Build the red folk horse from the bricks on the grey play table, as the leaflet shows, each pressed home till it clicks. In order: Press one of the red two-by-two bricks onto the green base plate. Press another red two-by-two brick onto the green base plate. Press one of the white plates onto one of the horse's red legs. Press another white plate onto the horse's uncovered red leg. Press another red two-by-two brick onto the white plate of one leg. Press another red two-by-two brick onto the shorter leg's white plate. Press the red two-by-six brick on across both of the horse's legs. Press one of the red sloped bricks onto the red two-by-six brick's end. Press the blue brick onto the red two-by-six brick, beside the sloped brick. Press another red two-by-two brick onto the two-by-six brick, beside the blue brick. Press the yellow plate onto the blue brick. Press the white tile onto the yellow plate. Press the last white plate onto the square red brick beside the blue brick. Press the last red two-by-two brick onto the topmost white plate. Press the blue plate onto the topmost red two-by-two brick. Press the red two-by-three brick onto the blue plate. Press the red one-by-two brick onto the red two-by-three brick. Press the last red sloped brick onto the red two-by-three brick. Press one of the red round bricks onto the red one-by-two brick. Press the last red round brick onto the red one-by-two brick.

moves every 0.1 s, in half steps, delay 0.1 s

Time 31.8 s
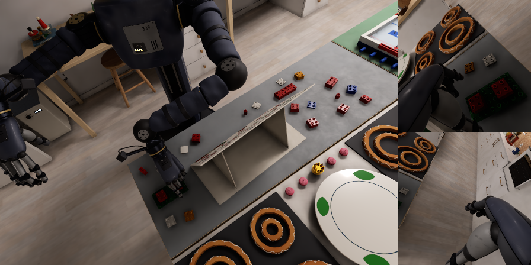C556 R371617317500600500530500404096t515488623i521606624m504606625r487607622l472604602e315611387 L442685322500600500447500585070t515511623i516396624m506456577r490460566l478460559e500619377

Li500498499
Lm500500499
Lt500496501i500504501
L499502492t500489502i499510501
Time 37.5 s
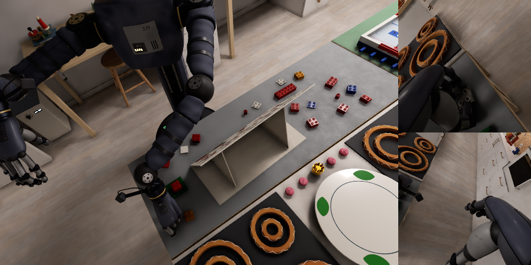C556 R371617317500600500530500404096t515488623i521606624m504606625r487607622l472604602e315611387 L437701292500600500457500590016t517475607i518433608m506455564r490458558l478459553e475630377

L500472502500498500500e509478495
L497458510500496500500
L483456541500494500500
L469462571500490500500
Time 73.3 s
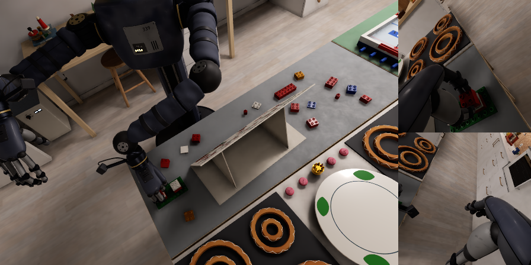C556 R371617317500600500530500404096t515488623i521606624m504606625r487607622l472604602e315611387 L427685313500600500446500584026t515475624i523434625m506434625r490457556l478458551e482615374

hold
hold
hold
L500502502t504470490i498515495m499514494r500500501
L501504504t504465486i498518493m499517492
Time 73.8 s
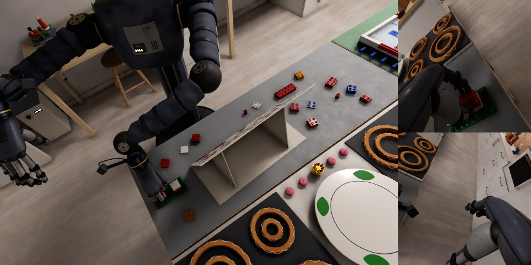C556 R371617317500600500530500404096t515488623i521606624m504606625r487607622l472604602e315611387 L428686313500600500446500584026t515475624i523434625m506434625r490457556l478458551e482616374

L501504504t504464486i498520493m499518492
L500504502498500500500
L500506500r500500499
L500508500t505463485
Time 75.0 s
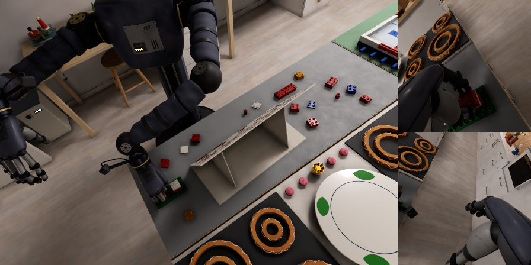C556 R371617318500600500530500404096t515488623i521606624m504606625r487607622l472604602e315611387 L428688313499600499446500584025t514475624i524435625m505435625r490457556l478458551e482618374

L500510502502500498500
hold
hold
L498508500t503471490i498514496m500513495
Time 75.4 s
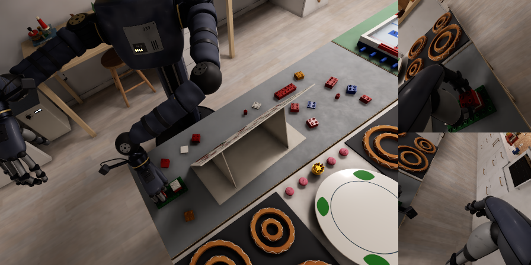C556 R371617317500600500530500404096t515488623i521606624m504606625r487607622l472604602e315611387 L428688313500600499446501584025t514475624i524435625m505434625r490457556l478458551e482617374

L498504500t501490498i499505499m500505499
L500502500t500501500i500499500m500499500
L500500500t500502500i500498500m500498500
Lt500503500i500497500m500497500
L498494502t500503500i500496500m500496500
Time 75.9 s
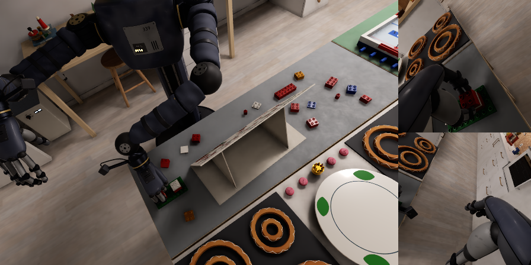C556 R371617317500600500530500404096t515488623i521606624m504606625r487607622l472604602e315611387 L428687313500600500446500584030t514478624i524432625m506432625r490457556l478458551e482617374

L500474502498504500500t501511500i500489500m500489500r500502504l500501504e504476497
L502452500498506500500t501509500i500489500m500489500r500501504l500501503e516464500
L512426498500512500500r500502507l501502506e530454500
L524408499502518500500t500501500r500500504l500500503
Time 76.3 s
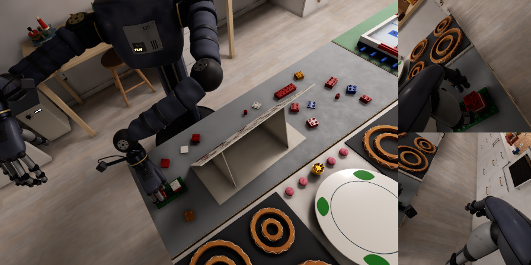C556 R371617317500600500530500404096t515488623i521606624m504606625r487607622l472604602e315611387 L428680314500600499449501586050t515487625i524422626m506421625r490458559l478459554e485610374

L540400496500522500500r500500503l500500503
L550402495500522500500m501500500r500500502l500500502
L558404494500522500500r500500502e570448521
L560408494500522500500e566448525
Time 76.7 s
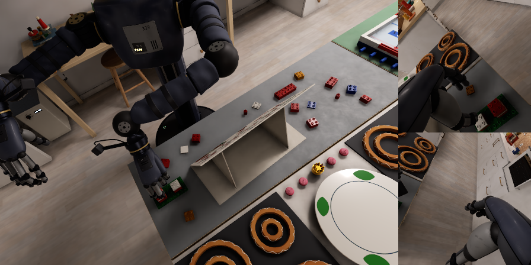C556 R371617317500600500530500404096t515488623i521606624m504606625r487607622l472604602e315611387 L437659312500600499464501593052t515487625i524420625m506420625r490459564l478460558e500599377

L562410493502522500500r500500501l501500501
L564410493502524500500r500501501
L568414495500524500500
L572418496500524500500r500501501l500501501
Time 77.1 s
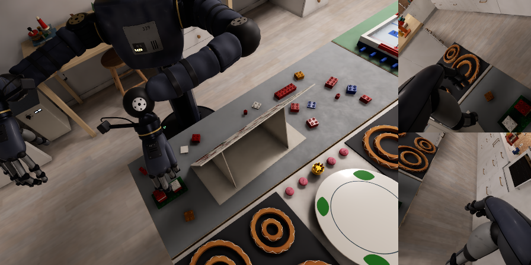C556 R371617317500600500530500404096t515488623i521606624m504606625r487607622l472604602e315611387 L451639311500600499481501598052t515487625i524420625m507420625r490459565l479460559e514591384

L578424497500524500500e560478540
L587434500500524500500e560484542
L596448505500524500500e563496546
L602464508502526500500e563506550
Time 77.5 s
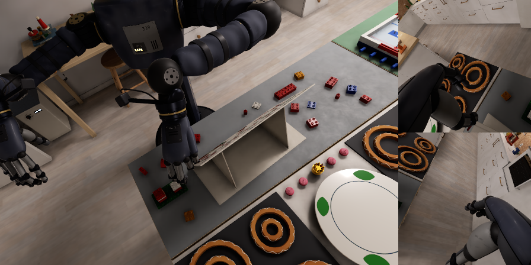C556 R371617317500600500530500404096t515488623i521606624m504606625r487607622l472604602e315611387 L472622311500600499501501600052t515487625i524420625m507420625r490460566l478461560e528588394

L606480509500526500500
L609496513500526500500
L607512517500526500500
L606524520500526500500
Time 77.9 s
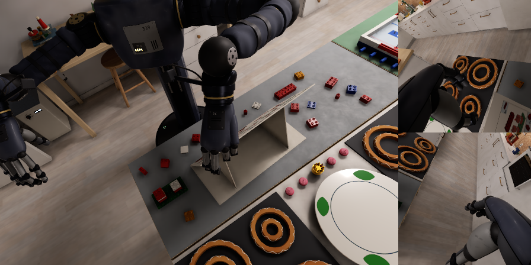C556 R371617317500600500530500404096t515488623i521606624m504606625r487607622l472604602e315611387 L495620314500600499521501598052t515487625i524420625m507420625r490460566l478461560e541593405

L602534520502526500500
L600538520502526498500e534526544
L600540522500526498500e530520540
L600540524500528500500
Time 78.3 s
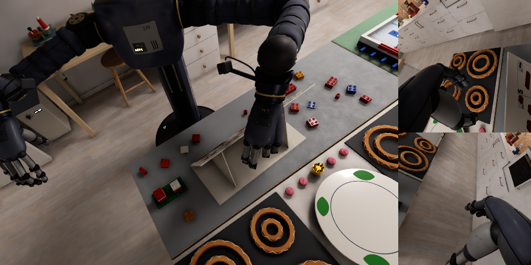C556 R371617317500600500530500404096t515488623i521606624m504606625r487607622l472604602e315611387 L515627318500600500537500593052t515487625i524420625m507420625r490460566l478461560e549599414

L597544529500528500500
L593548533500526500500
L588550540500526500500
L585552545500528498500
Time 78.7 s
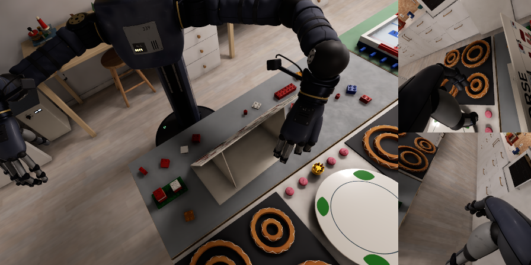C556 R371617317500600500530500404096t515488623i521606624m504606625r487607622l472604602e315611387 L536637325499600500555501583052t515487625i524420625m507420625r490460566l478461560e553605422

L578556552500528498500
L571558559500526500500
L565562564500526500500
L558562569500526498500
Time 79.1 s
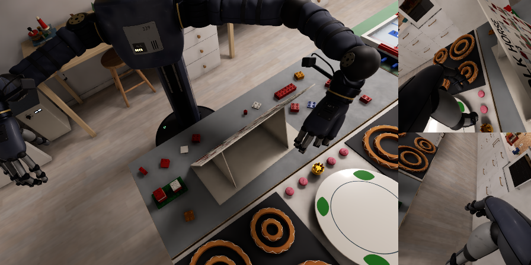C556 R371617317500600500530500404096t515488623i521606624m504606625r487607622l472604602e315611387 L552650337499600499571501570052t515487625i524420625m507420625r490460566l478461560e556610429

L549564574502526498500e513508539
L543566577502526500500e511506537
L539566577500526500500
L537566580500526500500
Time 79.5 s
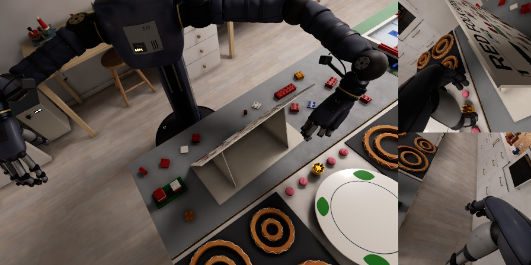C556 R371617317500600500530500404096t515488623i521606624m504606625r487607622l472604602e315611387 L563664353500600500583500555052t515487625i524420625m507420625r490460566l478461560e559612438

L537566580500526500500
L537566578500526500500
L532560572502524500500
L527554565502520500500
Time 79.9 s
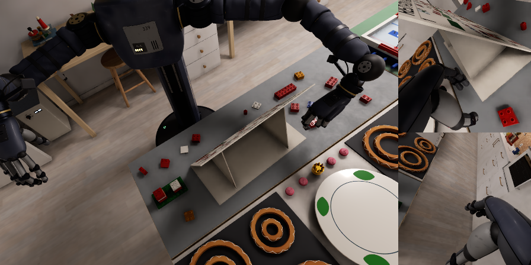C556 R371617317500600500530500404096t515488623i521606624m504606625r487607622l472604602e315611387 L571679370500600499593500538052t515487625i524420625m507420625r490460566l478461560e560614444

L521544548500514500500
L514530530500508500500
L508514513
L501504504
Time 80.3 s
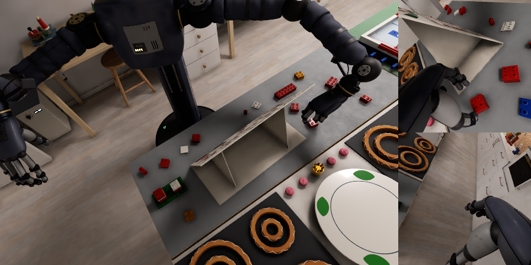C556 R371617317500600500530500404096t515488623i521606624m504606625r487607622l472604602e315611387 L575687379500600500596500529052t515487625i524420625m507420625r490460566l478461560e560615445

hold
hold
L502514500t500496500i499504500m500504500
L504528499t500495500i499505500m500505500
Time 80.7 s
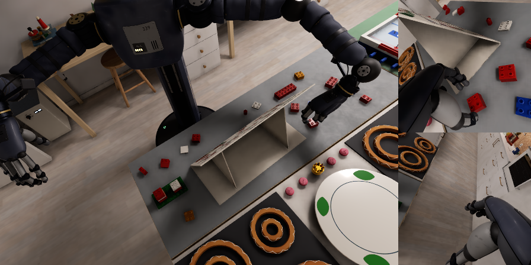C556 R371617317500600500530500404096t515488623i521606624m504606625r487607622l472604602e315611387 L575688380500600500596500529050t515486625i524421625m507421625r490460566l478461560e560616445

L502534500t500495500i500505500m500505500
L500532500t500495500i500505500m500505500
L500522500t500496500i500505500m500505500
L500510500t500496500i500505500m500505500
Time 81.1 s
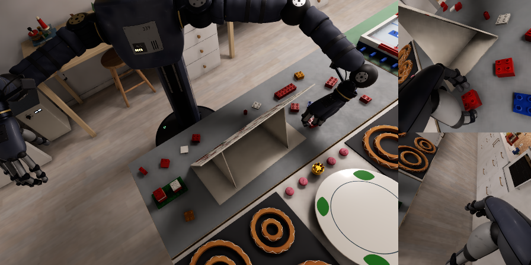C556 R371617317500600500530500404096t515488623i521606624m504606625r487607622l472604602e315611387 L576694380500600500596500529039t515481625i524427626m507427625r490460566l478461560e559618442

Lt500495500i500505500m500505500
Lt500495500i500505500m500505500
Lt500495500i500506500m500505500
Lt500499500i500501500m500501500
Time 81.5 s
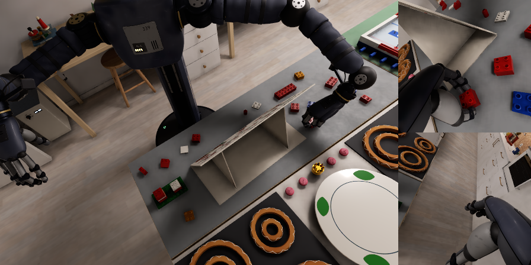C556 R371617317500600500530500404096t515488623i521606624m504606625r487607622l472604602e315611387 L576695379500600500596500529029t515477625i524432626m507432626r490460566l478461560e559618442

Lt500491498i499504499m499503499r500500499l501499499
Lt501483495i499507498m499506497r500500497l501500497
Lt502478494i499510497m499509496
Lt502480494r500500497l501500497
